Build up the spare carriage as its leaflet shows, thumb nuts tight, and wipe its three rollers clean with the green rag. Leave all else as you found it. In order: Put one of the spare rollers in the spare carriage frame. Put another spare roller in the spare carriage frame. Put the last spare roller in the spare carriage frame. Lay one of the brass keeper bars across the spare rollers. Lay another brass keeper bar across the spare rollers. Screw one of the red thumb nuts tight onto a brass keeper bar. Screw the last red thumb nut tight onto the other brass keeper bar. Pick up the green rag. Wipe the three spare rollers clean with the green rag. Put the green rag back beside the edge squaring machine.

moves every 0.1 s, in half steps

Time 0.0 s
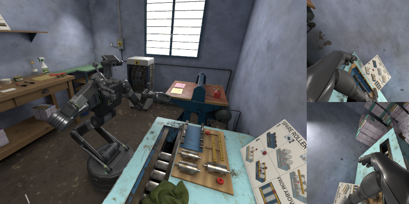C524 R454555419594491469471520407096t515488623i521606624m504606625r487607622l472604602e377600411 L522614532531490405405496470096t515512623i521394624m504394625r487393622l472396602e462678616

R498498502 L498498502
R497490505e510502501 L498492502e489506481
R495474505e526504500 L496476503e469506450
R495458505500500498500e541500505 L496458503500500498500e454494431
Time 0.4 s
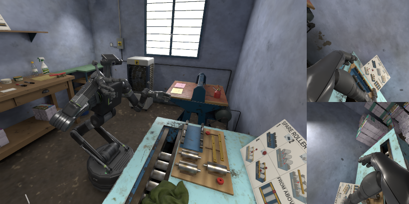C524 R454551419595491469471520406096t515488623i521606624m504606625r487607622l472604602e379600411 L521611532530490405405496470096t515512623i521394624m504394625r487393622l472396602e459679612

R494446503e550496509 L496444503e454478428
R497442505e560494514 L499440504e462466428
R501444504e561492518 L501444504e467462438
R505452503e551494519 L502456502e467460452
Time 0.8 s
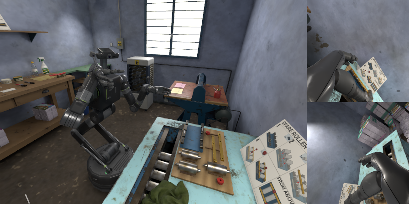C524 R453540419595490469471521406096t515488623i521606624m504606625r487607622l472604602e391599414 L521599532530490405405497470096t515512623i521394624m504394625r487393622l472396602e452672597

R504458501e550498524 L502462502e466460458
R504462501e559504530 L500464502e464460456
R504474501e562516538 L502474502e460462461
R504490501e562528540 L502490502500500502500e467478466
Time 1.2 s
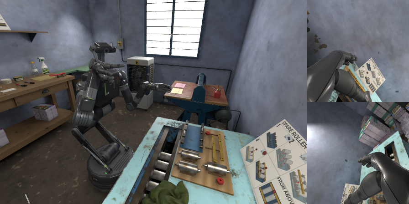C524 R454534419595490469471521406096t515488623i521606624m504606625r487607622l472604602e402600420 L521593532530490405405497470096t515512623i521394624m504394625r487393622l472396602e444664589

R504498501e542522527 Le483492478
R502500502500500502500e520508511
hold
hold
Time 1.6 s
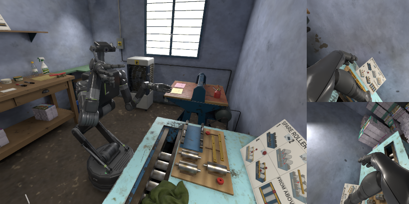C524 R454534419595491469471521406096t515488623i521606624m504606625r487607622l472604602e407603423 L521594532530490405405496470096t515512623i521394624m504394625r487393622l472396602e442663586

R499496504
B499498504
L500498502 B498494512
B497489521
B496484530
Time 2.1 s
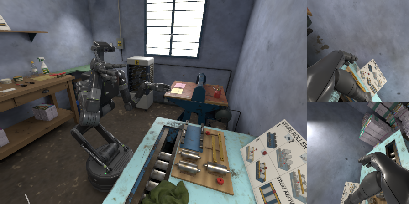C524 R457534420595491471473520406096t515488623i521606624m504606625r487607622l472604602e410602422 L521594534532490406405496468096t515512623i521394624m504394625r487393622l472396602e439663586

B495479538
B494475546
B494471553
B493468560
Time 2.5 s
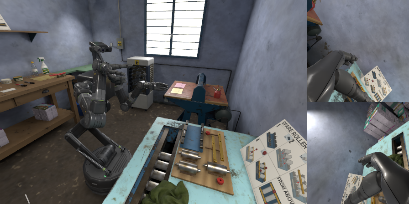C524 R466534421598491483485521403096t515488623i521606624m504606625r487607622l472604602e420602418 L516594542543490410410496457096t515512623i521394624m504394625r487393622l472396602e428663584

B492465565
B492462571
B491459577
B491457581
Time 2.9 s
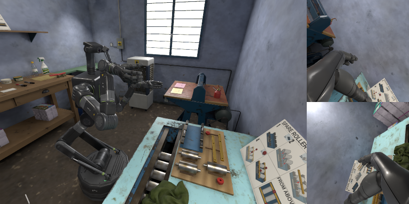C524 R483534427599491505507520402096t515488623i521606624m504606625r487607622l472604602e438602414 L505594556563490423422496437096t515512623i521394624m504394625r487393622l472396602e411663578

B491456581
B491454583
B491454585
B491454585
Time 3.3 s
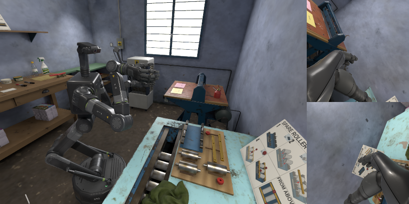C524 R500534437595491529530521407096t515488623i521606624m504606625r487607622l472604602e459602414 L490594568579490440439496421096t515512623i521394624m504394625r487393622l472396602e393663567

B491455584
B491456582
B491457580
B491459576
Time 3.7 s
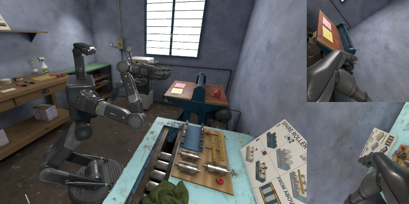C524 R514534451585491551552521417096t515488623i521606624m504606625r487607622l472604602e480602419 L472594576592490461460496408096t515512623i521394624m504394625r487393622l472396602e379663551

B492463569
B492465565
B493469558
B494472552
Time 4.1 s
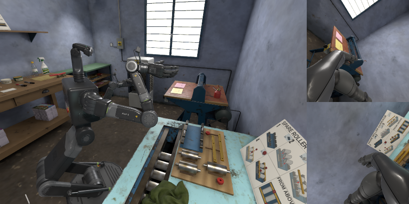C524 R521534463575491565565521427096t515488623i521606624m504606625r487607622l472604602e495602426 L459594578597490477477496403096t515512623i521394624m504394625r487393622l472396602e370663537

B495476545
B495480537
B496485528
B497490519
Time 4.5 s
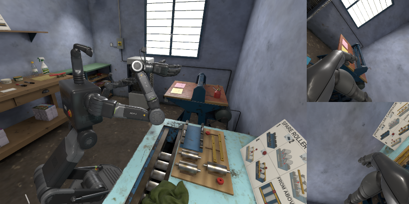C524 R526534473566491575574521436096t515488623i521606624m504606625r487607622l472604602e503602432 L449594579599490490490496401096t515512623i521394624m504394625r487393622l472396602e367663528

B498495510
hold
hold
hold
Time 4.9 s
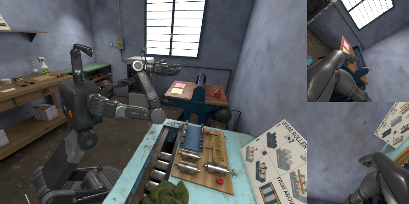C524 R526534475565491576576521438096t515488623i521606624m504606625r487607622l472604602e504602433 L447594580599490492492496400096t515512623i521394624m504394625r487393622l472396602e366663527

hold
hold
hold
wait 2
Rr500499500
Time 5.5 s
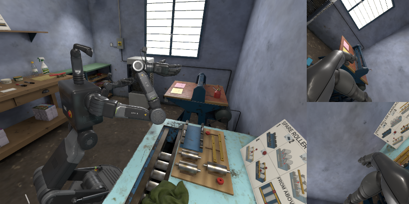C524 R526534474565491576576521438096t515488623i521606624m504606625r487607622l472604602e504602433 L447594579599490492492496400096t515512623i521394624m504394625r487393622l472396602e366663526

Ri501500500m501500500r500480501l501492504
Ri502500500m502500500r501448487l503463506
Ri502500500r502438457l507439486
Rr502459447l506447460
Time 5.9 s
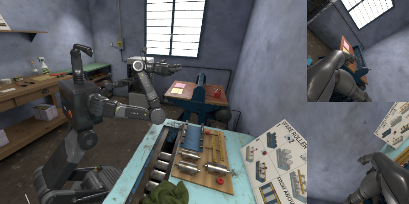C524 R526534474565491576576521438096t515488623i523605624m506606625r489544593l477551599e504602433 L447594579599490492492496400096t515512623i521394624m504394625r487393622l472396602e366663526

Rl504474456
Rr501499488l500497474
Rr500500498l500500492
Rr500500498l501500498
R500498500l501500498
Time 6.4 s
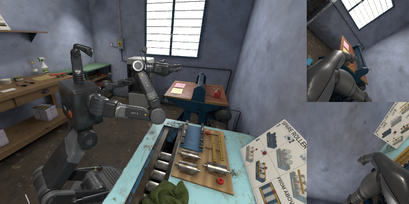C524 R526534474565491576576521438096t515488623i523606624m506606625r490540569l479538563e504602433 L447594579599490492492496400096t515512623i521394624m504394625r487393622l472396602e366663526

R507502495496500499500r500500498
R519506489490502499500r500500498l500500498
R530510484484504498500l500500498e497516480
R539514477479504497500e495522475
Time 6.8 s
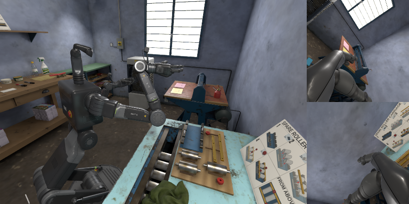C524 R530535472566496575575516436096t515488623i523606624m506606625r490540566l479539561e504604430 L447594579599490492492496400096t515512623i521394624m504394625r487393622l472396602e366663526

R548520469473504498500e493526463
R557522460469506496500e492526453
R564524449465508495500e489526445
R568526438459508493500e485526435
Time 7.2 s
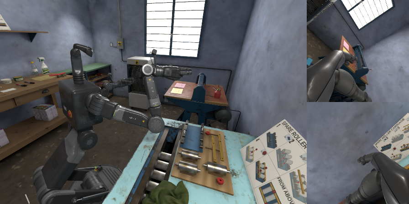C524 R543541464569510572572499431096t515488623i523606624m506606625r490540566l479539560e502610420 L447594579599490492492496400096t515512623i521394624m504394625r487393622l472396602e366663526

R571526428455508492500e482524430
R571524416448510489500e477520422
R568520406444512487500e475514421
R559512401440510486500e471504419
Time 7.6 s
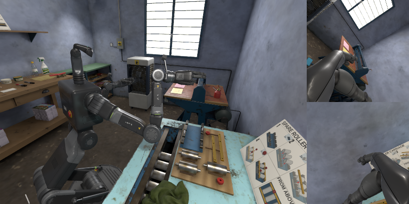C524 R558547446574530560567469432096t515488623i523606624m506606625r490540566l479539560e497614404 L448594579599490492491496400096t515512623i521394624m504394625r487393622l472396602e366663527

R544518419434502489500e469500421
R518534457431488495500e468498428
R494554499430474503500e469496438
R482566515433466509500e468496444
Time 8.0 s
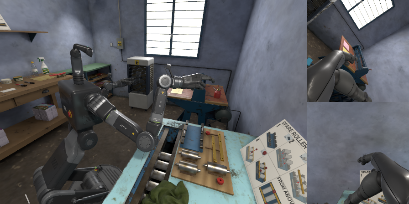C524 R563556435571553545570440461096t515488623i523606624m506606625r490540566l479539560e491614389 L447594579599490492492496400096t515512623i521394624m504394625r487393622l472396602e366663527

R486572502444472516500e469500450
R493582481452480521500e470502456
R497584466459484524500e470502460
R495580460463484523500e469500462
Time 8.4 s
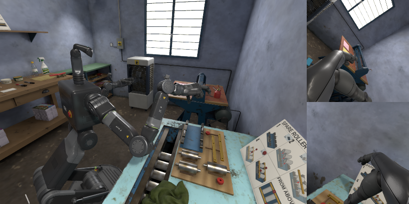C524 R561574432556576533581442496096t515488623i523606624m506606625r490540566l479539560e484614380 L447594579599490492492496400096t515512623i521394624m504394625r487393622l472396602e366663527

R489570461465484523500e471494462
R483562464464482521500e471490462
R481556466466482519500e473488465
R479548466470480516500e476486471
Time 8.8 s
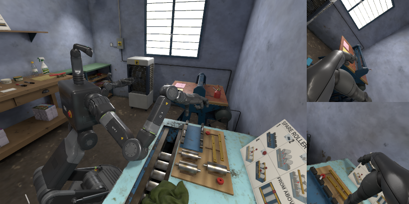C524 R558588423540590518588456519096t515488623i523606624m506606625r490540566l479539560e478612372 L447593579599490492491496400096t515512623i521394624m504394625r487393622l472396602e366663527

R478542471472480516500e478484473
R478532475474478514500e480480474
R479526479476480513500e483478476
R479522481479480511500e485478480
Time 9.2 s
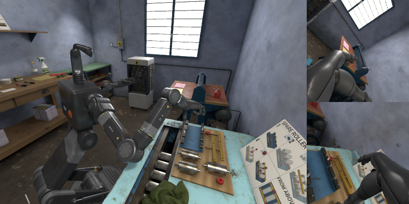C524 R553596416529596506587471540096t515488623i523606624m506606625r490540566l479539560e474609367 L447593579599490492492496400096t515512623i521394624m504394625r487393622l472396602e366663527

R481518482481480511500e488482484
R482512486485482508500e490484487
R485508490487484508500e492484489
R487508492489486506500e493486491
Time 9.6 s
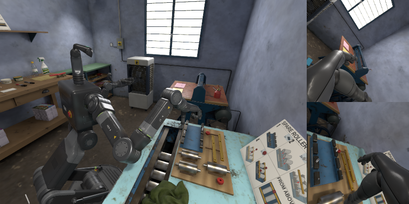C524 R549600413523597498583482554096t515488623i523606624m506606625r490540566l479539560e471605364 L447594579599490492492496400096t515512623i521394624m504394625r487393622l472396602e366663527

R489506495491488505500e495488493
R492504497492490503500e495492495
R494500499494494503500e497494496
R496498499496496503500
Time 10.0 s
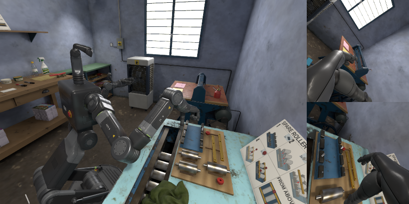C524 R547601411520598494579487560096t515488623i523606624m506606625r490540566l479539560e470603363 L447593579599490492492496400096t515512623i521394624m504394625r487393622l472396602e366663526

hold
R498498502
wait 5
R499496504
hold
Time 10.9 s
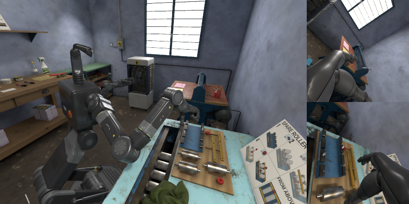C524 R547601411519598494578488561096t515488623i523606624m506606625r490540566l479539560e471603363 L447593579599490492492496400096t515512623i521394624m504394625r487393622l472396602e366663526

hold
hold
R500512500497494496500t500504501i500492501m500496500
R501528496493486493500t500510501i500487501m500490500
R505546489489478491500t500511501i501486500m500488500
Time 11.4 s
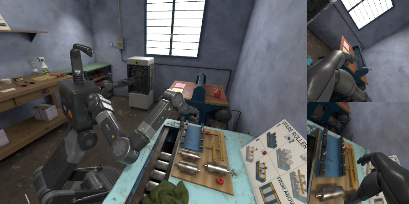C524 R547604411522597492575488565092t515492624i523597625m506602625r490540566l479539560e469605362 L447594579599490492492496400096t515512623i521394624m504394625r487393622l472396602e366663526

R506556487485472490500t500512500i501488500m500488500
R506562487482470486500t500512500i500495500m500488500
R506566487482470486500t500506500i500494500m500490500e468524488
R506566485484470486500t500512500i499492500m500495500r500501499l500500499
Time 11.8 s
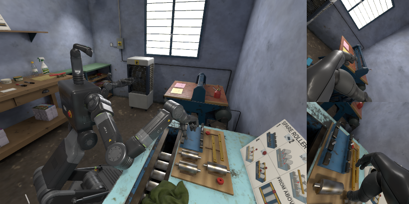C524 R549617407532594487559491580065t515507624i524586625m506586625r490540566l479539560e463611360 L447594579599490492492496400096t515512623i521394624m504394625r487393622l472396602e366663527

R508566485484468488500t500502500i500498500r500501500l500501500
R508564485484468488500t500509500i500496500m500495499l500500499
R506558487484472488500t500499500i500502500m500499500r500500501l501500500
R505546489486478490500
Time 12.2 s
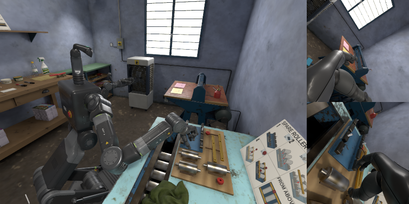C524 R551630404543589484540497592053t515514624i524581625m506582625r490541566l479539559e458615359 L447593579599490492492496400096t515512623i521394624m504394625r487393622l472396602e366663527

R503532494491484493500i500502500
R502516498495492497500
Rt500499500
hold
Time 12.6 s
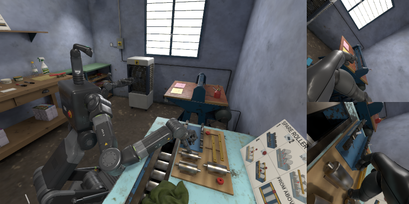C524 R552635402548586484533500595057t515511624i523583625m506584625r490540566l479539559e457617359 L447593579599490492492496400096t515512623i521394624m504394625r487393622l472396602e366663527

hold
R498518502
R500540502
R500550500e488508498
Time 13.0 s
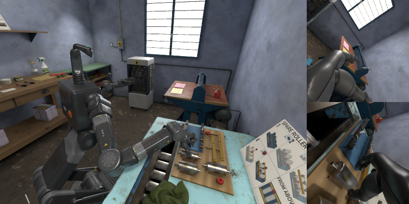C524 R552640403547587484533500595058t515510624i523583625m506584625r490540566l479539559e456618359 L447593579599490492492496400096t515512623i521394624m504394625r487393622l472396602e366663527

R500546500
R500542502
R501536504t500503500i500497500m500497500
R500526502t500505500i500495500m500495500
